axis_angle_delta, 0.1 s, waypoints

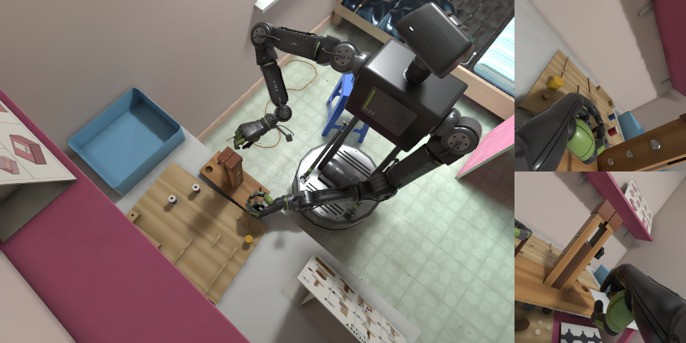R 437 -365 84, 61 -20 -76, 72 -25 64, 7, tips 17 31 107, 18 63 108, 7 44 75, -10 41 66, -21 39 60. L 570 -201 88, 22 -98 3, -97 -21 9, 0, tips 18 -36 106, 20 -53 108, 6 -44 64, -10 -42 57, -22 -41 52. Base. Camera 806 50 1261, -27 -23 -93, -67 75 1

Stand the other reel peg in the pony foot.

right rotation: 0.94 0.14 -0.30 0.5; thumb: 0.0 0.0 0.0; index: -0.1 0.1 0.1; middle: 0.0 0.0 0.0; ring: 0.0 0.0 -0.1; little: 0.0 0.0 0.0
left position: 0.1 0.0 0.0; rotation: 0.19 -0.98 0.00 2.2; thumb: 0.0 -0.4 -0.2; index: 0.1 0.4 -0.3; middle: 0.0 0.0 0.0; ring: 0.0 0.1 0.1; little: 0.1 0.1 0.1
base: 0.0 0.0 0.0
